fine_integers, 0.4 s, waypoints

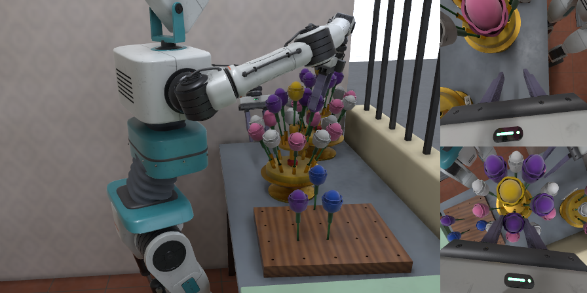R 530 -89 335, -19 17 -97, 83 56 -6, 54. L 479 179 142, -11 -40 -91, -96 27 -1, 54. Base. Camera -320 -1118 704, 41 84 -36, 89 -45 -3
52965,-8896,33517,-13691,-25474,-901,5366,47880,17927,14157,16776,-22145,3733,5426,0,0,0

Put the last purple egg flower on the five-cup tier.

53024,-8979,33937,-13674,-25475,-890,6963,47850,17963,14151,16855,-22133,3758,5426,-56,5,0
